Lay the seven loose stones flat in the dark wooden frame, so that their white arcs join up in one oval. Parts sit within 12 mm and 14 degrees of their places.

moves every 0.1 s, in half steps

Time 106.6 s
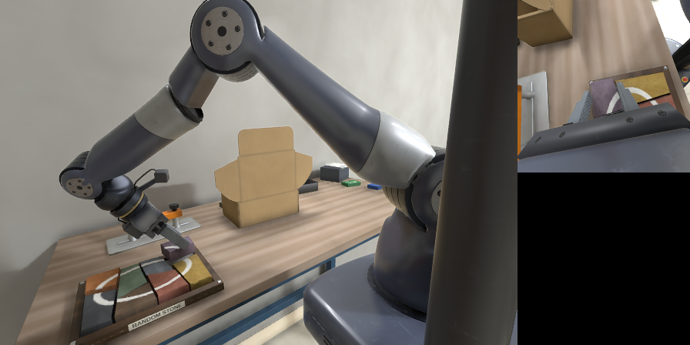C512 R451566377548579538561500421049e492472345

R502508501
R500510500
R500508500
R503508499
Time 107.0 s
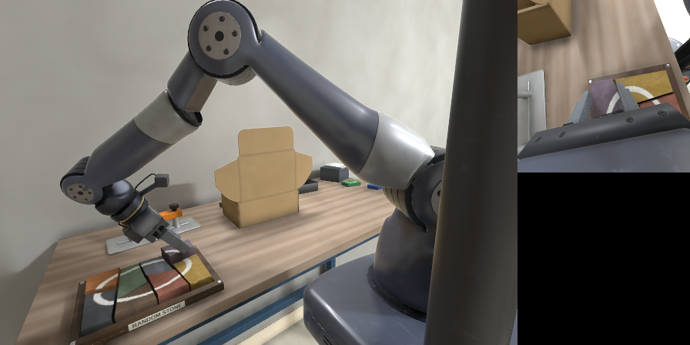C512 R451569377548579538561500421049e491473345

R503510499
R503510499
R502508501
R502506501
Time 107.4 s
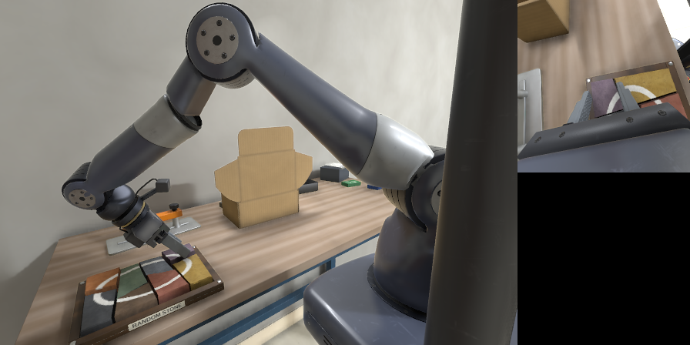C512 R451571377548579538561500421049e490474345

R502506501
R503504499
hold
hold
R502498501
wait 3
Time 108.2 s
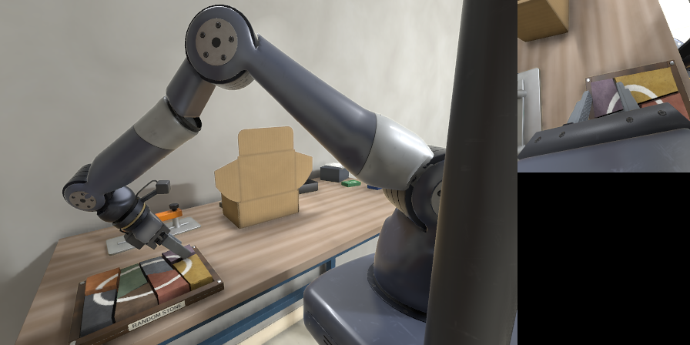C512 R451572377548579538561500421049e490475346

R503498499500500500510
R503498499500500500504
hold
R502494501
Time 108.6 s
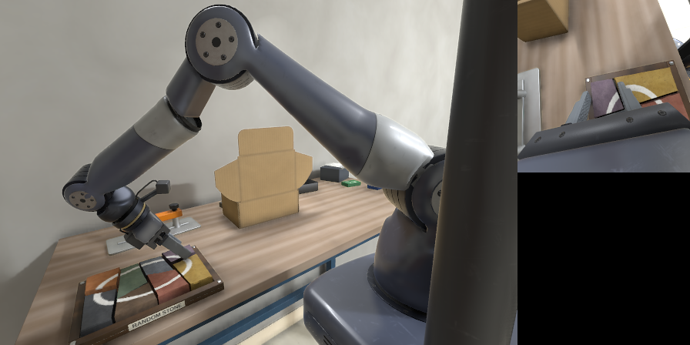C512 R451572376549579538561500421053e490475345

R502488501
R503468499
R505446498
R519428495
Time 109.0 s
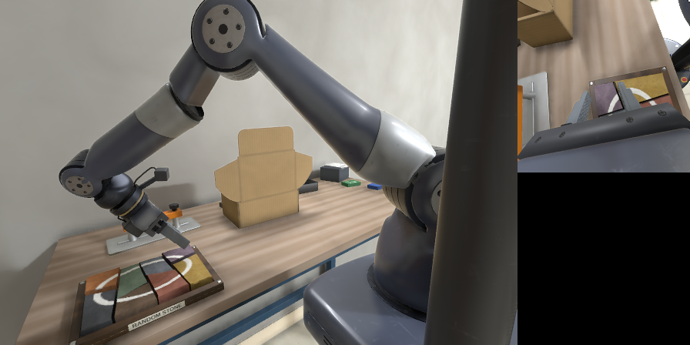C512 R451563376548579538561500421053e492471345

R539418489500498500540
R559420482500498500540
R574432475500500500540
R576442476500502500540
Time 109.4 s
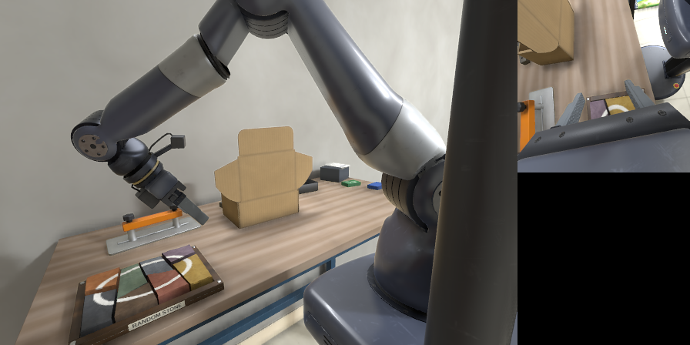C512 R465547372548579538562501421081e505457342

R571448476500502500533
R554462482
R537474489
R517488494
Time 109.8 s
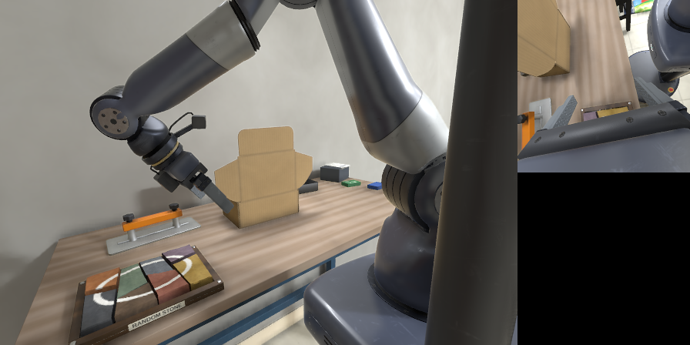C512 R475540369548579538561501421110e517449340

R507496498
hold
hold
hold
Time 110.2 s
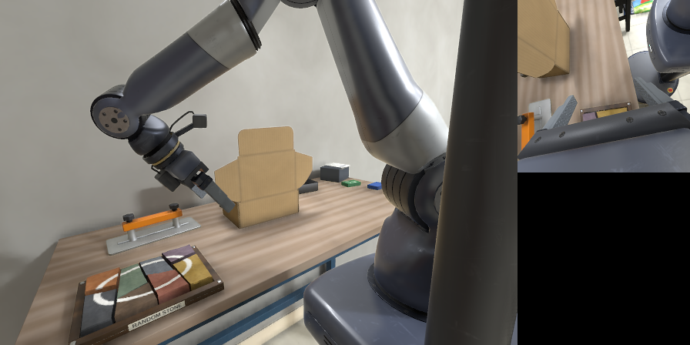C512 R475540369548579538561501421110e518449340

hold
hold
hold
hold
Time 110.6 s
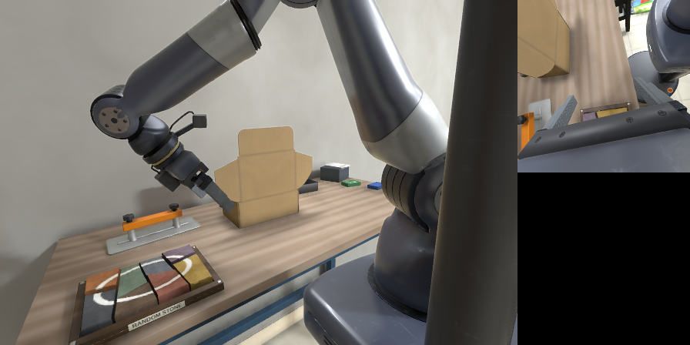C512 R475540369548579538561500421110e518449340

hold
hold
hold
R502498501
done
